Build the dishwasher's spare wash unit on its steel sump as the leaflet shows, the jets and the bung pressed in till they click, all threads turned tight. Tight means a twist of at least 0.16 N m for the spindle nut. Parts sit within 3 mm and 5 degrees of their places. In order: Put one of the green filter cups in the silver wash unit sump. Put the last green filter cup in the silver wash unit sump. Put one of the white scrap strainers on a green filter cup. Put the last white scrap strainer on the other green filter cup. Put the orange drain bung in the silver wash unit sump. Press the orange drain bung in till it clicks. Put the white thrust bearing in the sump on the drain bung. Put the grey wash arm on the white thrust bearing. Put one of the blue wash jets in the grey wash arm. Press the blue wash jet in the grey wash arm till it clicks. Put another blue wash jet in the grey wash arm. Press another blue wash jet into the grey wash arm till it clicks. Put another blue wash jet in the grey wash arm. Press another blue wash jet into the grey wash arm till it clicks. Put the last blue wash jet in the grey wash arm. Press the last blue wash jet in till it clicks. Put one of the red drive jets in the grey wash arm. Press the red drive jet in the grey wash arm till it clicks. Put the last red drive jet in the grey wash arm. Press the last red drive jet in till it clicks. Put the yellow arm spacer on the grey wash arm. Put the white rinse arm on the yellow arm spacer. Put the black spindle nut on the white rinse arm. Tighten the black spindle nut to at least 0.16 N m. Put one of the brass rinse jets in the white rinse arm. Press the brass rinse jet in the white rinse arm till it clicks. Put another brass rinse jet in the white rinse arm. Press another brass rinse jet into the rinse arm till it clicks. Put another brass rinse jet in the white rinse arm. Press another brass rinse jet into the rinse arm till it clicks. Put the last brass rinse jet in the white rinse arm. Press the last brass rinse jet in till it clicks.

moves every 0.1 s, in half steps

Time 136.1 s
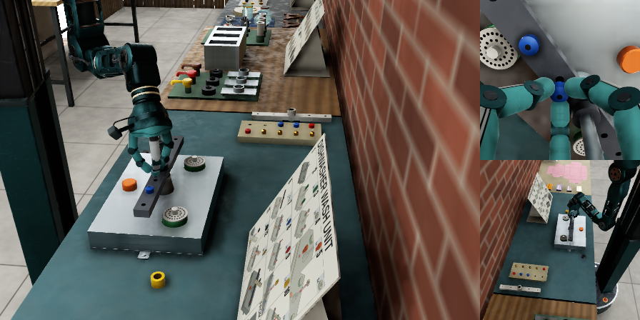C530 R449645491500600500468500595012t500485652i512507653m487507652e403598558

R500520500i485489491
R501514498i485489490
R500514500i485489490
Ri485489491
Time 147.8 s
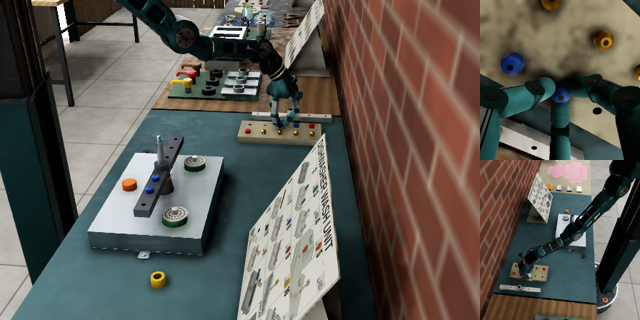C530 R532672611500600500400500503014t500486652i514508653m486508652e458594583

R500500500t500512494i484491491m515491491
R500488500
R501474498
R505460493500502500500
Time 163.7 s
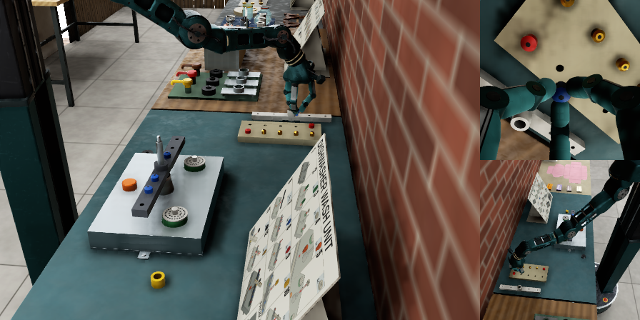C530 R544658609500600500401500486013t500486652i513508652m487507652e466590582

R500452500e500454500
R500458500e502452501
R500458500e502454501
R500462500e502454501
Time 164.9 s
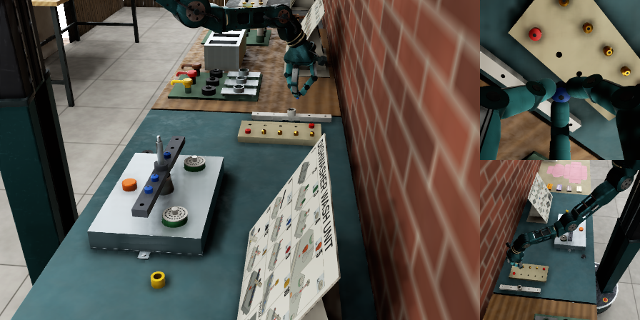C530 R544644608500600500401500487013t500486652i513508652m487507652e466576582

R489478450498518503500i488491493
R479488429497526505500i488491493
R465498407497534505500t500511495i487491493m513493493
R454504394497540505500t500512494i486490492m514492492
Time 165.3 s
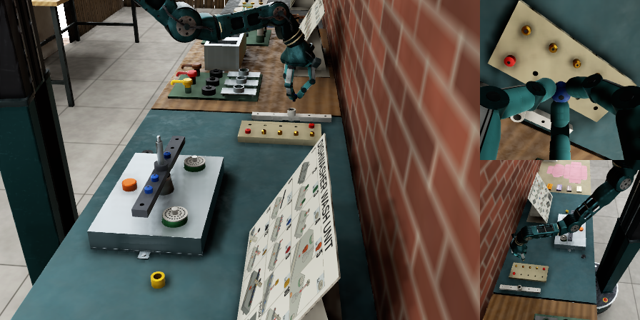C530 R540642595498600498400498504013t500487652i513508652m487507652e461584575

R444510389497544505500i486490492
R436510393497546505500i486490492
R428510398497548505500i486490492
R423508401498550503500i486490492
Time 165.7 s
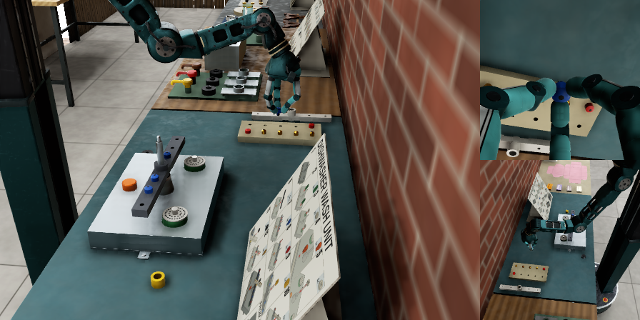C530 R524643570494600498409495540012t500487652i513508652m487507652e450595566

R415508406498550503500i486490492
R409508411498552503500i486490492
R402506416499554502500i486490491
R399502421497554500500i486490491
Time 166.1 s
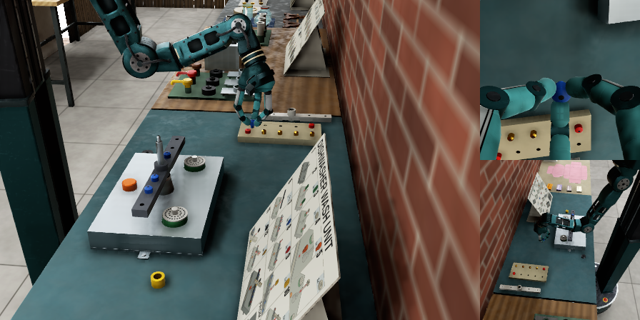C530 R505644552493600501430495571012t500487652i513508652m487507652e435603559

R396500429497554500500i486490492
R392498434498556499500i486490492
R388496440497556498500i486490492
R386494447497558498500i486490492
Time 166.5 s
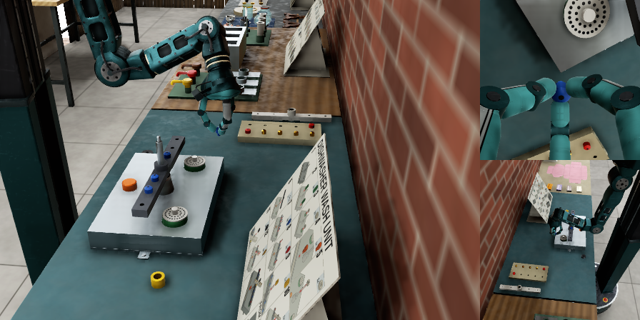C530 R482643539496600502463497593012t500487652i513508652m487507652e418607556

R386494457497556498500i486490492
R391494464496554495500i486490491
R405494472495548497500i486490491
R422498479497540498500i486490491
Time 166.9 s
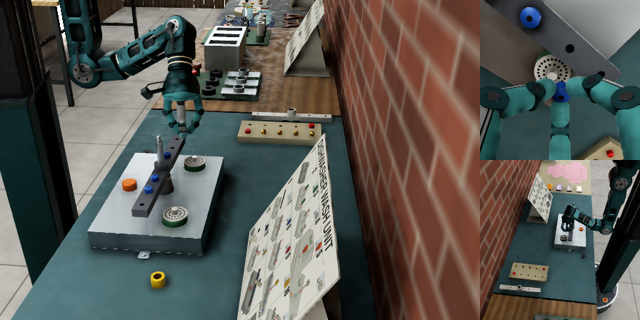C530 R461641532500600501500499600012t500487652i513508652m487507652e401608557

R445504488497528500500i486490492
R465510495499518502500i486490492
R482510497i486490492
Ri486490492
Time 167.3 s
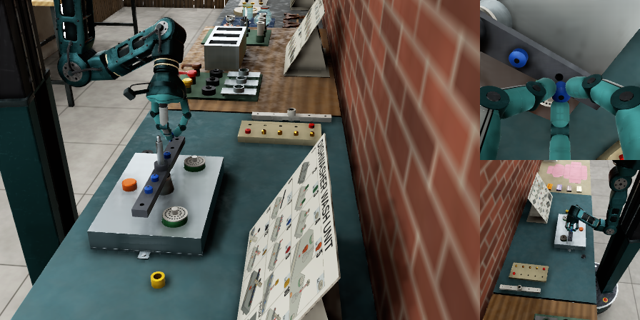C530 R454642530500600500511500599012t500487652i513508652m487507652e395608558

Ri486490491
Ri486490491
Ri486490491
R503512500i486490492
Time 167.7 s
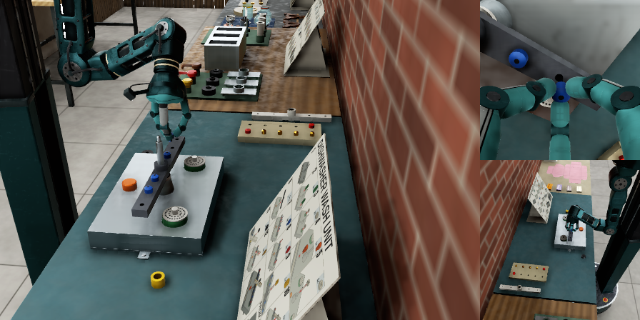C530 R454642530500600500511500599012t500487652i513508652m487507652e395608558

R506520499i487490492
R506522499i487490492
R503518500i486489492
R500516500i486489492
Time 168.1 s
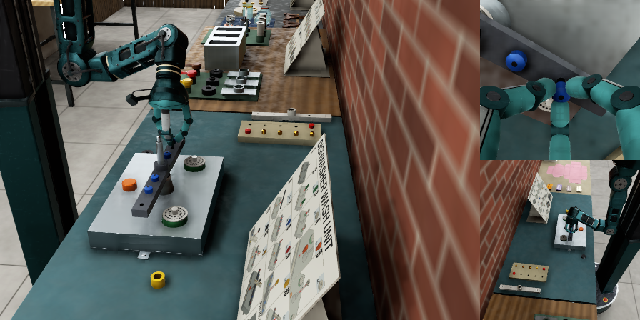C530 R455646530500600500511500599012t500487652i513508652m487507652e395608558

R500514500i486489492
R500512500i486489491
R500510500i486489491
R497508500i486489491
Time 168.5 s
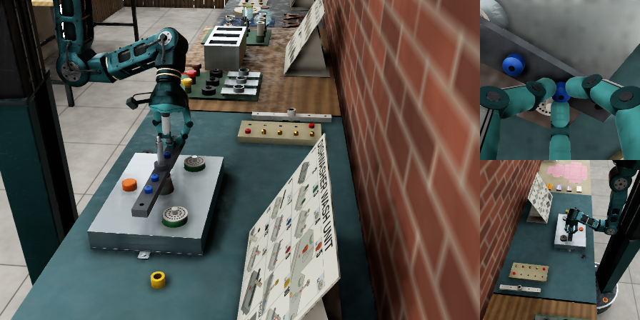C530 R455648530500600500511500599012t500487652i513508652m487507652e394608558

R494504501t501512494i486489491
Rt501512494i487489491
Rt501512494i487489491
R500502500t501512494i487489491
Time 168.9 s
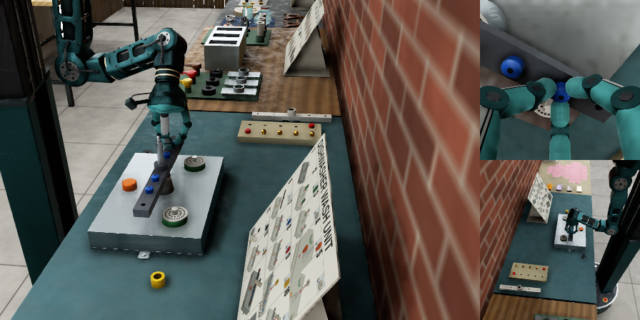C530 R454648530500600500511500599012t500487652i513508652m487507652e393608558

Rt501512494i487489492
Rt500509496i490492494m511494494
Rt500503498i496497498m504498498
R500500500t500499500i501500500m499500500
Rt500499500m499501500
Rt500498500i501501500m499501500
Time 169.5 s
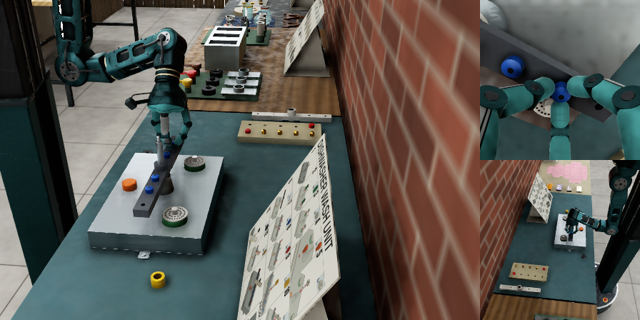C530 R454648530500600500511500599016t500485653i515508653m486508653e393608558

R500496500t500498500i502501500m498501500
R500490500t500496500i504502500m497502500
R499486502t500496500i503502500
R498486503i501501500
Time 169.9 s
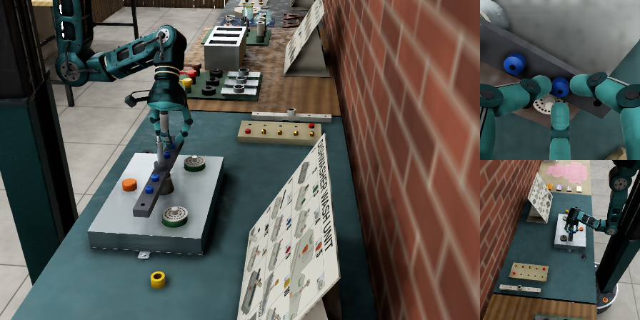C530 R454646530500600500511500599023t500481653i518510652m483510653e393608558

R499492502
Rt500499500
R500502500500502500500
hold
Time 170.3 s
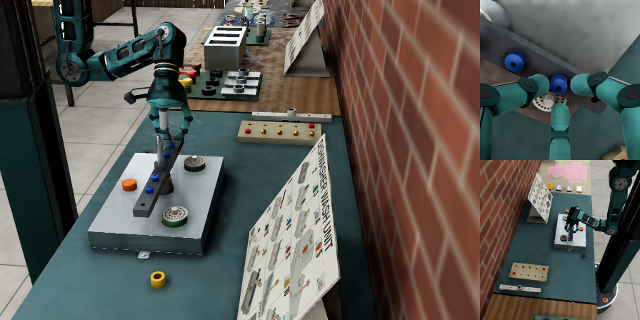C530 R454645531500600500511500599024t500480653i518510652m482510653e394608558

hold
Rt500503500i498499500m503498500
Rt500505500i496498500m505497500
Rt500505500i496498500
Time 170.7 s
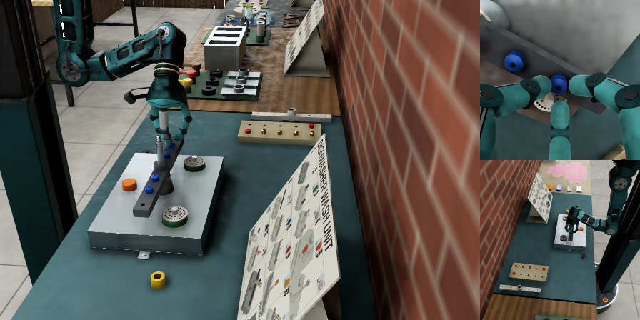C530 R454645531500600500512500599020t500482653i516509652m484509653e394608558

Rt500505500i496497500m505497500
Rt500505500i496497500m505497500
Rt500505500i496497500m505497500
Rt500505500i495497500m505497500
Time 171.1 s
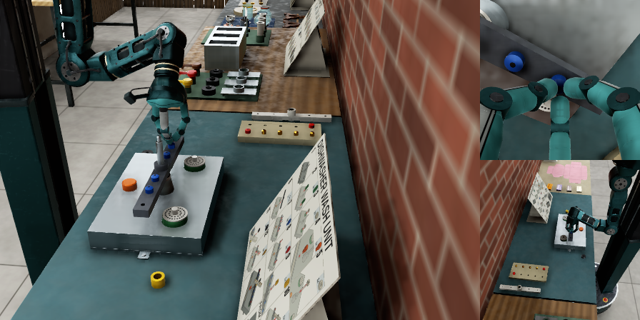C530 R454645531500600500512500599006t500489653i511506653m491505653e394608558

Rt500505500i495497500m505497500
Rt500505500i495497500m505497500
Rm502499499
Rt500505498i494497497m507496496
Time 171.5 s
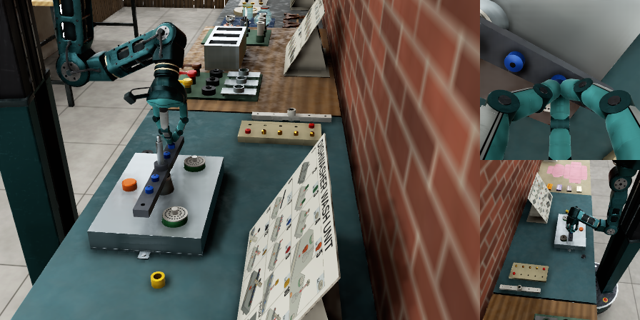C530 R454645531500600500512500599000t500492654i508504654m493504654e394608558

R500510500t500506497i493496496m508495496
R500518500
R500522500
R500524500
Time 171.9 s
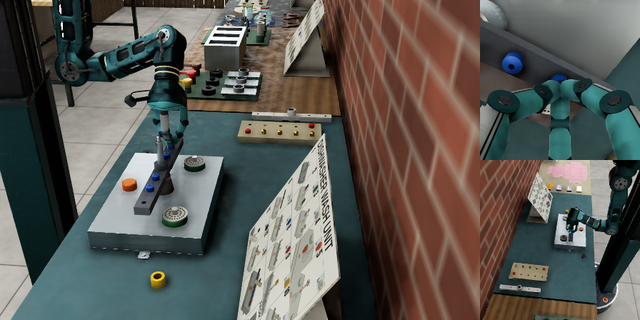C530 R454647531501600500512500599000t500493653i507504653m494504654e393608558

R498530499t500507496i491495495m510494494
R498534499
R498534499
R498534499
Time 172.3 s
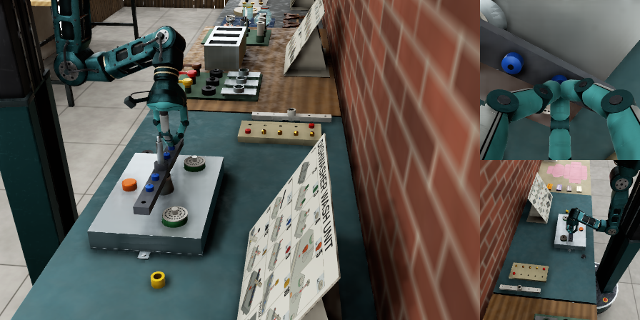C530 R454647531502600500512500599000t500493653i507504652m493504653e393607558

hold
hold
R498522499t500505498i493496497m508495496
R497510500t500497499i501500499m500500498
R498498499t500487500i510506500m490506499
